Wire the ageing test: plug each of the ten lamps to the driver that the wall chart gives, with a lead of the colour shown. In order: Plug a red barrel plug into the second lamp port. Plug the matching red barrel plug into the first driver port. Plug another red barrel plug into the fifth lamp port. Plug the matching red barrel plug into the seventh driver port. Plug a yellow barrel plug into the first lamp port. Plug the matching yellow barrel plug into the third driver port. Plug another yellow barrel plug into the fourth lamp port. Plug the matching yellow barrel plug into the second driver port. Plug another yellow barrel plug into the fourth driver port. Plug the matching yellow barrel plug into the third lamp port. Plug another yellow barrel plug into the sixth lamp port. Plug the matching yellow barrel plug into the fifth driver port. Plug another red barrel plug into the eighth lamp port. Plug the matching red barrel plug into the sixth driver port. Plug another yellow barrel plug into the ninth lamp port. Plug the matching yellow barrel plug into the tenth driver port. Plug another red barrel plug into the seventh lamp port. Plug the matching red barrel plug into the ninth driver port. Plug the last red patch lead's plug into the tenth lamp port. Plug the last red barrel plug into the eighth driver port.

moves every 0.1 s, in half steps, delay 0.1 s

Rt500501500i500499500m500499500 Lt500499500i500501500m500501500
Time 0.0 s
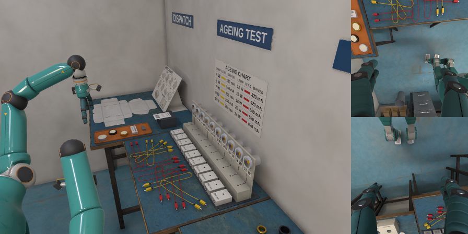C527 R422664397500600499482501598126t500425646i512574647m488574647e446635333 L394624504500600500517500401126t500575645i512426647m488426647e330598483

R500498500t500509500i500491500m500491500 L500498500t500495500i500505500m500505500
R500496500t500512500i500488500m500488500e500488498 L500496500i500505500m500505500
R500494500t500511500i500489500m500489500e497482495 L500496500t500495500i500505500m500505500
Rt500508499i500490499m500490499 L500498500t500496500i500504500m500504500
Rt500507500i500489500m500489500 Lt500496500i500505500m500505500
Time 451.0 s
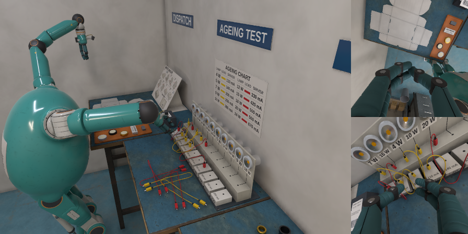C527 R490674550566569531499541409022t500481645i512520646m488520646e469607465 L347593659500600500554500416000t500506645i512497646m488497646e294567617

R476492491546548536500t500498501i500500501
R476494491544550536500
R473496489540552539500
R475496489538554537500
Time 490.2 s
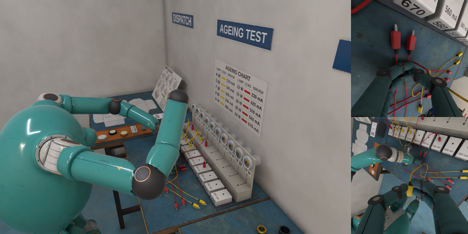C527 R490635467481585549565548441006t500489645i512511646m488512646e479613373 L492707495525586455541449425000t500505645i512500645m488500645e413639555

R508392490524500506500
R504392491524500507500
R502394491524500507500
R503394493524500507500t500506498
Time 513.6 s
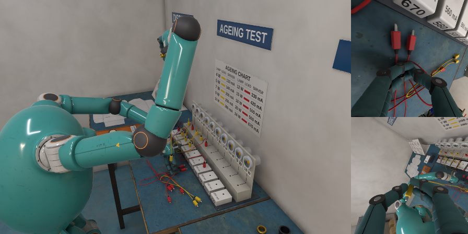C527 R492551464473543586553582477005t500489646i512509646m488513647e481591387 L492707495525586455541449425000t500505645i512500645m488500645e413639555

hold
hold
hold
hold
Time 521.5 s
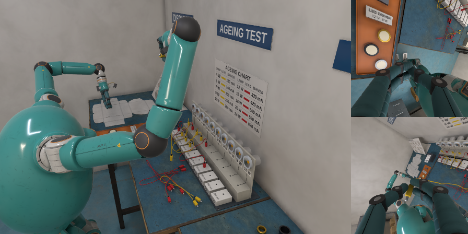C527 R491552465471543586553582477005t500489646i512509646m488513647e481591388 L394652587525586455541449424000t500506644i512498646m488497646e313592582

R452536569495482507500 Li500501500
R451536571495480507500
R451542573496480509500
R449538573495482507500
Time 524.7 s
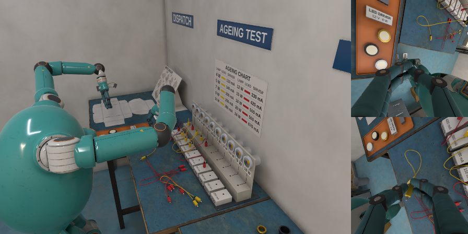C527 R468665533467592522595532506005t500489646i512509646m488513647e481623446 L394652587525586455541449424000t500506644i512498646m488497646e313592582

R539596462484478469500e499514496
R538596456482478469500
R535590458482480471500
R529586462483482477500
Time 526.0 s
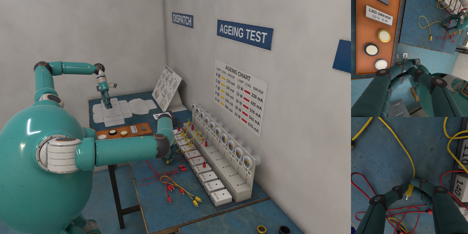C527 R483705517501600496595500530005t500489646i512510646m488513647e480634445 L394652587525586455541449424000t500506644i512498646m488497646e313592582

hold
R500498500
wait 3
Rt500501500m500499500
Rt500501500m500499500
Rt500499500i500501500m500501500
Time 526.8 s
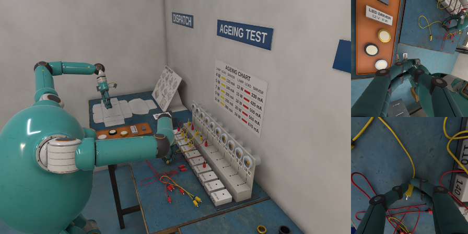C527 R483705517501600496595500530005t500489646i512510646m488513647e480634445 L394652587525586455541449424000t500506644i512498646m488497646e313592582

Rt500497500i500503500m500503500
Rt500496500i500505500m500504500
Rt500493499i500507500m500506499
Rt500492499i500508500m500505499
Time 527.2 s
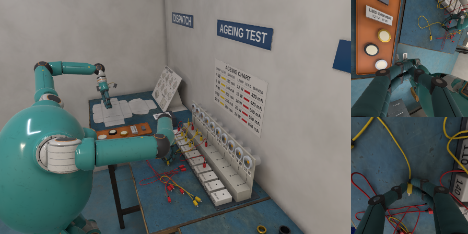C527 R483705517501600496595500530010t500486646i512512646m488516648e480634445 L394652587525586455541449424000t500506644i512498646m488497646e313592582

hold
Rt500497500
hold
hold
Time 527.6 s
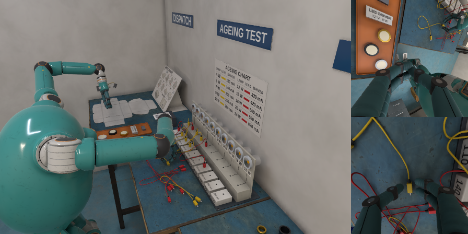C527 R483705517501600496595500530024t500479645i512520646m488520647e480634445 L394652587525586455541449424000t500506644i512498646m488497646e313592582

R500498500
R500494500
R500484500
R500474500
R500460500
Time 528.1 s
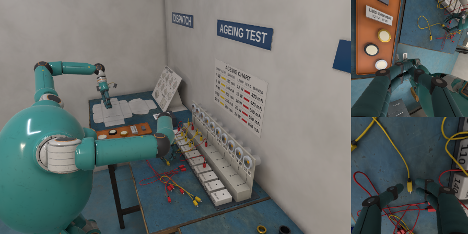C527 R483702517501600496595500530024t500479645i512520646m488520647e480633445 L394652587525586455541449424000t500506644i512498646m488497646e313592582

R498456500e506470499
R498462500
R500476500
R500490498
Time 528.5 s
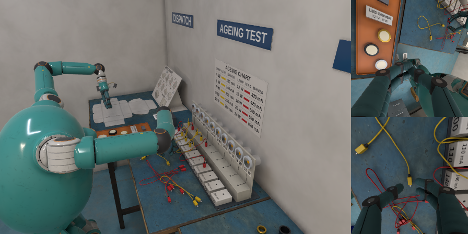C527 R483694517501600496595500530024t500479645i512520646m488520647e481628445 L394652587525586455541449424000t500506644i512498646m488497646e313592582

hold
hold
R502512500498492500500
R502526500498482498500
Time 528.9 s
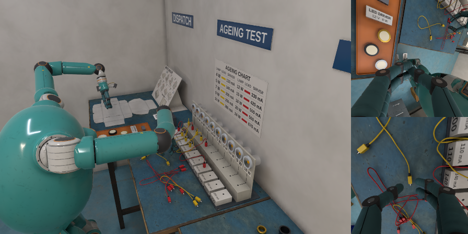C527 R483693517501600496595500530024t500479645i512520646m488520647e481627444 L394652587525586455541449424000t500506644i512498646m488497646e313592582

R502540498498476498500
R503546495498474498500
R503542495498480500500
R502532498500490500500
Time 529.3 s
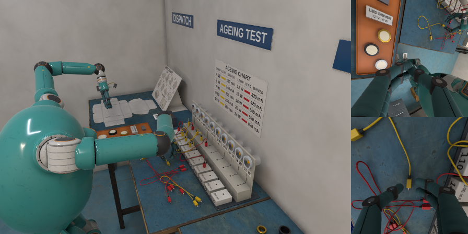C527 R484702516503600494589500546024t500479645i512520646m488520647e480631445 L394652587525586455541449424000t500506644i512498646m488497646e313592582

R500524500
R500520500
R500514500
R500510500
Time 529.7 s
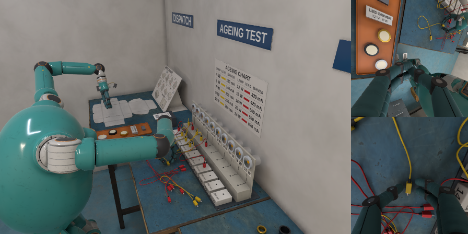C527 R484707516503600494587500549024t500479645i512520646m488520647e480634445 L394652587525586455541449424000t500506644i512498646m488497646e313592582

hold
Ri500501501
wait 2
R498502500t500508500i500493501m500491500
R498502502t500502499i500499500m500498499
R496504501t500507498i500495499m500494498
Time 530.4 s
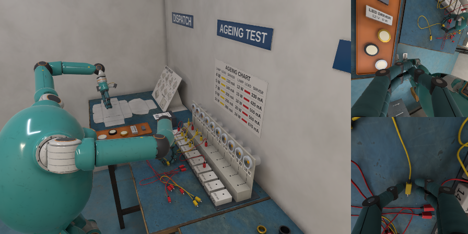C527 R484707516503600495587500548022t500480645i512519646m488519647e479635445 L394652587525586455541449424000t500506644i512498646m488497646e313592582

R494506499t500511496i500490497m500491497
R496506499t500512496i500490497
Rt500508497
Rm500494498
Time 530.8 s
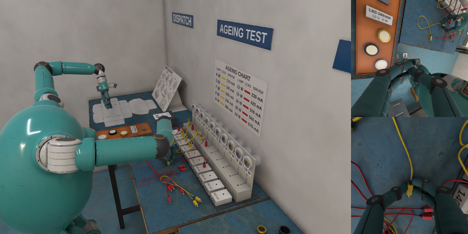C527 R483708516503600495587500548007t500488643i512513645m488512645e479635445 L394652587525586455541449424000t500506644i512498646m488497646e313592582

hold
R498500498
R498494498
R498486500
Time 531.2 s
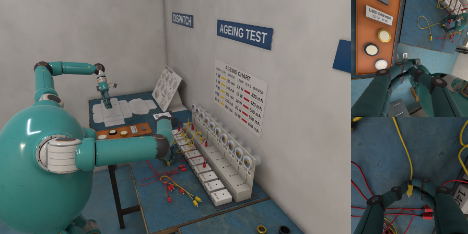C527 R483708516503600495587500549006t500489643i512512645m488512645e479635445 L394652587525586455541449424000t500506644i512498646m488497646e313592582

R500480500
R502480498500502498500
R504480497501504496500
R505466495506512489500
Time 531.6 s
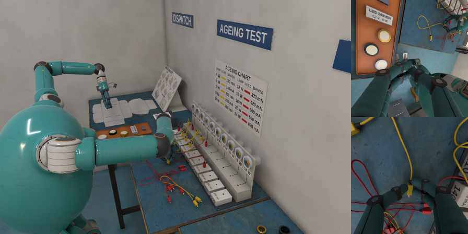C527 R483704516504600495588499548006t500489643i512512645m488512645e480633445 L394652587525586455541449424000t500506644i512498646m488497646e313592582

R511450492512524479500e517462474
R520434490518536468500e520454467
R529428490525544460500e518456466
R539432490532548457500
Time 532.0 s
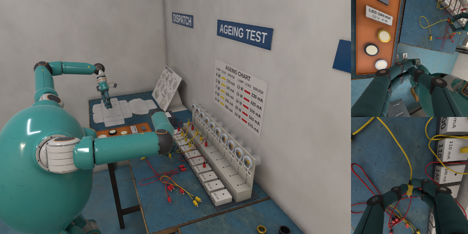C527 R487692514522597503593478528006t500489643i512512645m488512645e483626440 L394652587525586455541449424000t500506644i512498646m488497646e313592582

R549434492538550456500
R558444493543548459500
R566452495547544460500
R573464498551542461500
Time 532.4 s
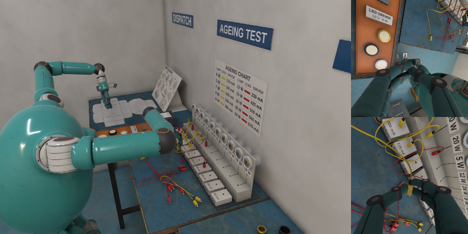C527 R499678513555582516584447484006t500489643i512512645m488512645e486621433 L394652587525586455541449425000t500506644i512498646m488497646e313592582

R575472499556538462500e505522475
R580482500558534464500e503532475
R582490502562530465500e499552476
R585502506565524467500e488592472
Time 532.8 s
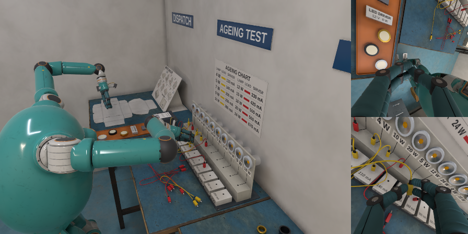C527 R516672513580554527558444441006t500489643i512512645m488512645e487625427 L394652587525586455541449424000t500506644i512498646m488497646e313592582

R583516506567520466500e474628473
R578530503565516469500e459640480
R568540503560510472500e447632492
R552540504546504477500e439614502
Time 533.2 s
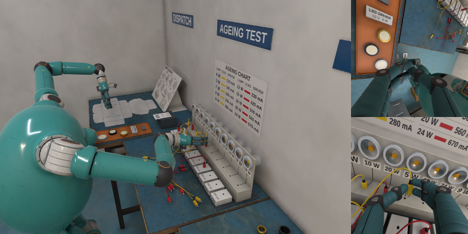C527 R533675515592521533538469413006t500489643i512512645m488512645e482649422 L394652587525586455541449424000t500506644i512498646m488497646e313592582

R535540503531502484500e431604510
R520534500515502491500e445576511
R510524498e469540506
R504510499502500498500
